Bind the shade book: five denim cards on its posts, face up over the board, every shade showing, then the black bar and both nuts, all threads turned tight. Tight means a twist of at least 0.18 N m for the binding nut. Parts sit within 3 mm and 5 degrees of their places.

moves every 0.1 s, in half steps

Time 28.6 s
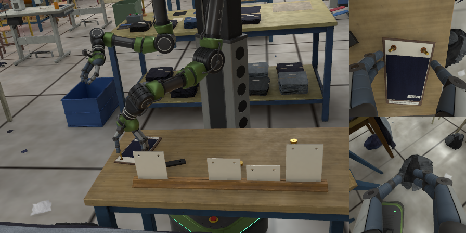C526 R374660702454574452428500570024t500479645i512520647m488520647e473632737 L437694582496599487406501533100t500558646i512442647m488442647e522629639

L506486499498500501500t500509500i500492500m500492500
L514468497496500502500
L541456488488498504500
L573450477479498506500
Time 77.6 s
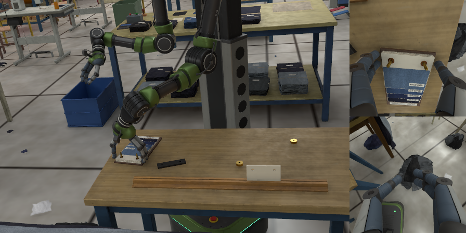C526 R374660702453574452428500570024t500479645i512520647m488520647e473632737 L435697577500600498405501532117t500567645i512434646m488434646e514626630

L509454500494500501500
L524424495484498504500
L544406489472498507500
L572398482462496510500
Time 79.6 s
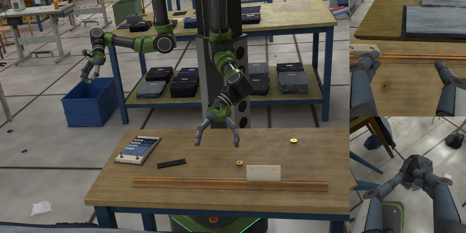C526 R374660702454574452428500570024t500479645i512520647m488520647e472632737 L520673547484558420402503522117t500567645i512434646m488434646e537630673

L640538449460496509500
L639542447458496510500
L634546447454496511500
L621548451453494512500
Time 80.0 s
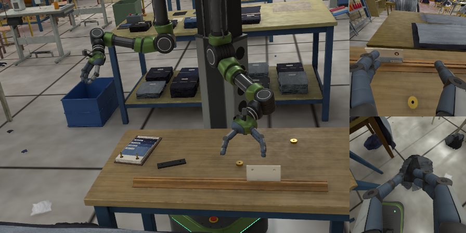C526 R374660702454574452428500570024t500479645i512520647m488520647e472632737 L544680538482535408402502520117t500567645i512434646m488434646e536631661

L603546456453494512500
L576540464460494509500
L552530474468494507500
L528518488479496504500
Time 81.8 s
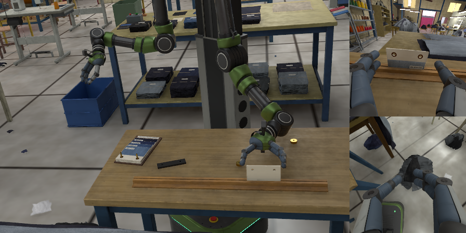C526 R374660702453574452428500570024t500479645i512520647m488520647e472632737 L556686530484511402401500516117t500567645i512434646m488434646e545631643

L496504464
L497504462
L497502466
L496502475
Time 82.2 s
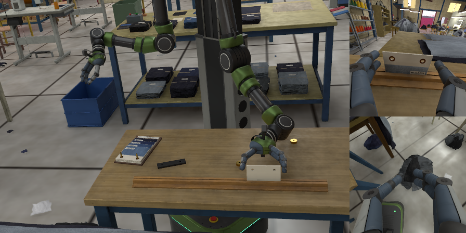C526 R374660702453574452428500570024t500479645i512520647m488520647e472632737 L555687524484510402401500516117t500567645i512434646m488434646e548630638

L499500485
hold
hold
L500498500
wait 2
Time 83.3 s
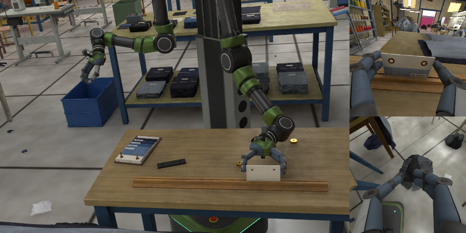C526 R374660702453574452428500570024t500479645i512520647m488520647e472632737 L555687523484511402401500516107t500563645i512439647m488439646e549630636

hold
hold
Lt500499501
Lt500497501i500502501m500502501
hold
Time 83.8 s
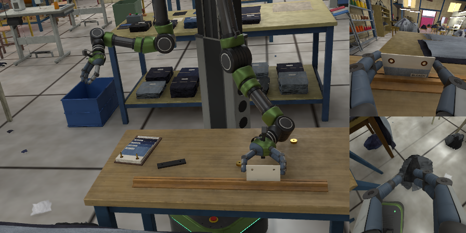C526 R374660702453574452428500570024t500479645i512520647m488520647e472632737 L555687523484511402401500516106t500562646i512439646m488439646e549630636

Li500502500
Lt500498500
hold
L501490502
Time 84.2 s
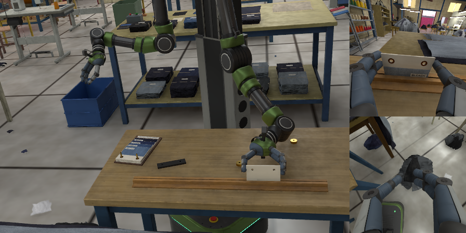C526 R374660702453574452428500570024t500479645i512520647m488520647e472632737 L555687523484511402401500516106t500562645i512439646m488439647e549630636

L501472502m500502500
L494458505503500501500
L481450512506500499500
L455452527516502496500
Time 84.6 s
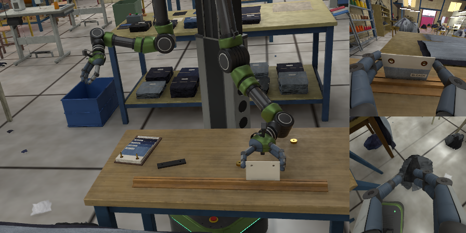C526 R374660702453574452428500570024t500479645i512520647m488520647e472632737 L554682523484512402401500516106t500562645i512439646m488439647e546630640

L427456541526504494500
L401462553534504492500
L384466562539504489500
L377472568539504489500
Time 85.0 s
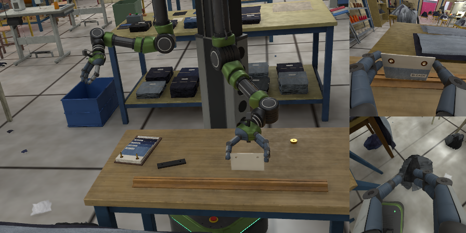C526 R374660702453574452428500570024t500479645i512520647m488520647e472632737 L541677530483529406402501518106t500562645i512439646m488439647e538632655

L375476569539504489500
L374484569539504489500
L373490568539504489500
L372496566539504489500
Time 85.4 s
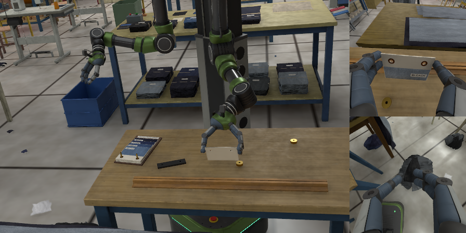C526 R374660702453574452428500570024t500479645i512520647m488520647e472632737 L521675540484549415402503520106t500562645i512439646m488439647e537631668

L372502566540504491500
L372506566538504492500
L372508566538504492500
L374512565538504492500
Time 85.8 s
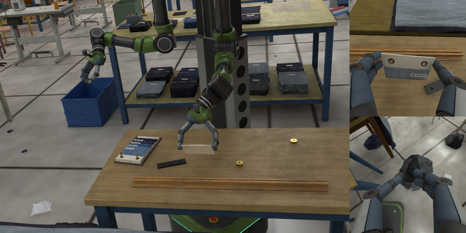C526 R374660702453574452428500570024t500479645i512520647m488520647e472632737 L503676549485565426403504523106t500562645i512439646m488439647e542630671

L374514565538504492500
L374516565538504492500
L372520566540504491500
L371522564540504491500
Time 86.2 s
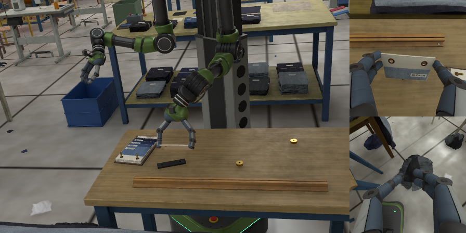C526 R374660702453574452428500570024t500479645i512520647m488520647e472632737 L480679561488581443403504526106t500562645i512439646m488439647e545631664

L371522564540504491500
L372524566542504490500
L374524565542504490500
L375524564542504490500
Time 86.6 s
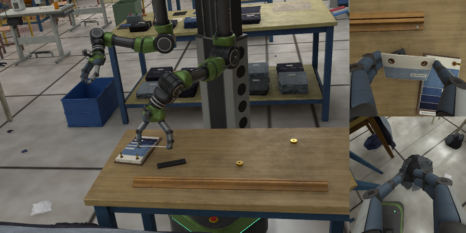C526 R374660702453574452428500570024t500479645i512520647m488520647e472632737 L460683571492592462404503529106t500562645i512439646m488439647e538632652

L378524560542506490500
L391522554538504492500
L412516544532504493500
L440510532524502495500
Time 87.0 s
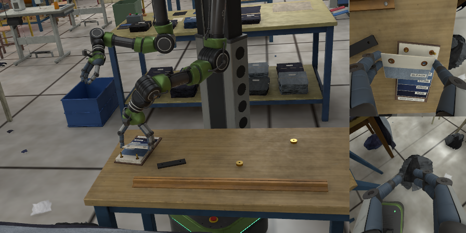C526 R374660702454574452428500570024t500479645i512520647m488520647e473632737 L442688580496598482405502531106t500562645i512439646m488439647e526630642

L467504519514502497500
L485502510
hold
hold
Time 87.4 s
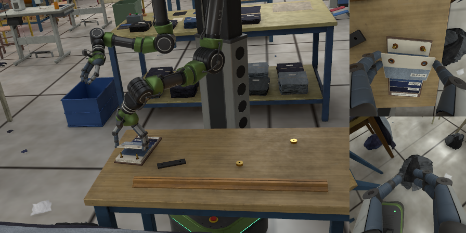C526 R374660702453574452428500570024t500479645i512520647m488520647e473632737 L438688583497599489405501532106t500562645i512439646m488439647e522629639

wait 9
L503498501
hold
hold
L497502486504500500500
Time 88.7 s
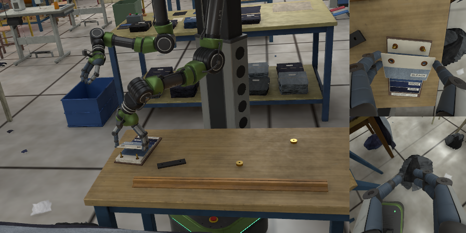C526 R374660702454574452428500570024t500479645i512520647m488520647e473632737 L438688583497599489405501532106t500562645i512439646m488439647e522629639

L493506472507500501500
L488508463509500500500
L489508465509500500500
hold
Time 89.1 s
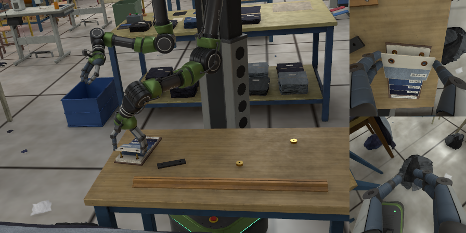C526 R374660702454574452428500570024t500479645i512520647m488520647e473632737 L436690578497600493405500532106t500562645i512439646m488439647e518627635

L498502487
hold
hold
hold
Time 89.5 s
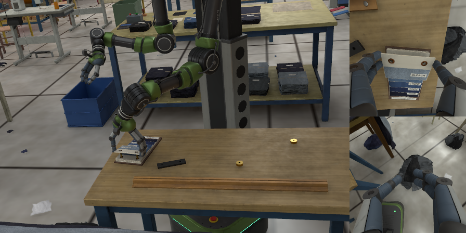C526 R374660702453574452428500570024t500479645i512520647m488520647e473632737 L436690576497600494405499532106t500562645i512439646m488439647e517627633

hold
L501502502
L501506502503500501500
L501508502506500499500
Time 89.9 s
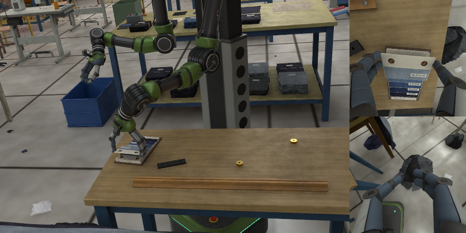C526 R374660702454574452428500570024t500479645i512520647m488520647e473632737 L436691577497600495405499532106t500562645i512439646m488439647e517627633

L501510502508500498500
L500510500508500498500
L502512499510500497500
L502516499512500496500
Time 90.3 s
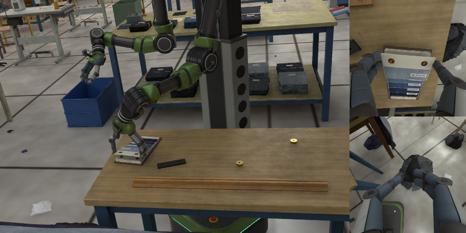C526 R374660702453574452428500570024t500479645i512520647m488520647e473632737 L436693577499600500405499532106t500562645i512439646m488439647e515626631

L502520499513500496500
L502522499513500496500
L499520498513500496500
L502514499
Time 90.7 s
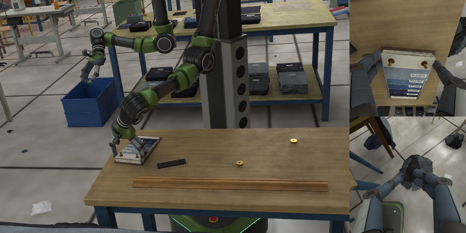C526 R374660702453574452428500570024t500479645i512520647m488520647e473632737 L436696577501600506405499532106t500562645i512439646m488439647e512624627

L500506500505500497500
hold
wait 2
L503500501
Lm500501500
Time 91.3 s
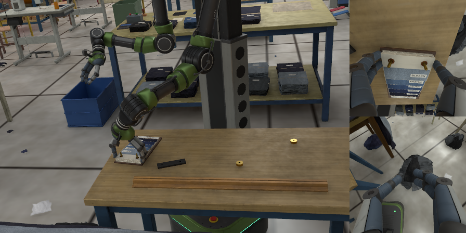C526 R374660702453574452428500570024t500479645i512520647m488520647e473632737 L436697577502600509405499532106t500562645i512439646m488439646e511623626

Lt500499500i500501500
Lt500501500i500499500m500499500
Lt500502500i500497500m500498500
Lt500504500i500496500m500496500
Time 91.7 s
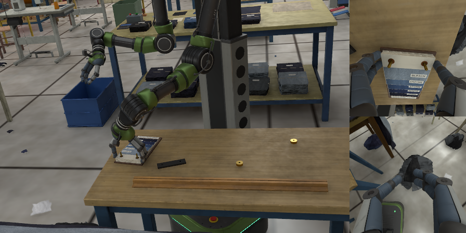C526 R374660702454574452428500570024t500479645i512520647m488520647e473632737 L436697577502600509405499532108t500563645i512438646m488438646e511623626

Lt500505500i500495500m500495500
Lt500503500
Lm500498500
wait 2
L503478501500498500500t500502500i500499500m500498500
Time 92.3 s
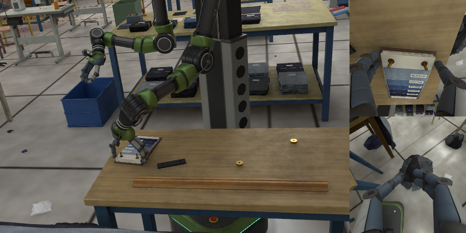C526 R374660702453574452428500570024t500479645i512520647m488520647e473632737 L436697577502600509405499532117t500567645i512433646m488434646e511623626

L509454500500494500500
L532430493497484499500
L561418483496474500500
L595424475493466499500
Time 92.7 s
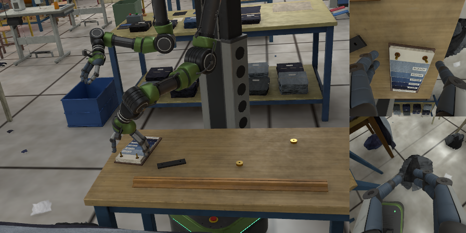C526 R374660702454574452428500570024t500479645i512520647m488520647e473632737 L438690576502600508404500528121t500570645i512432646m488432646e515625629

L620440467493462499500
L638468463493462499500
L643494460495462498500
L638524463495462498500
